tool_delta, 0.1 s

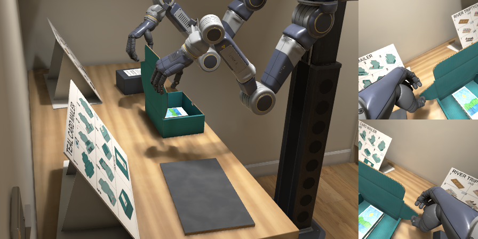R -126 496 1590, 12 95 -27, -91 0 -40, 27, tips 15 26 124, 21 68 125, 4 67 125, -13 67 122, -27 69 109. L -27 496 1300, -7 95 29, 97 0 24, 26, tips 15 -26 124, 21 -66 125, 4 -68 125, -13 -67 122, -28 -71 110. Base. Camera 1544, 1 43 90, 100 -3 0

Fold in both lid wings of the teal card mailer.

R499500519500502500494t500502500i500496500m500496500r500494500l500495500 L500501519500502500493t500497500i500505500m500504500r500506500l500504500 B500500500
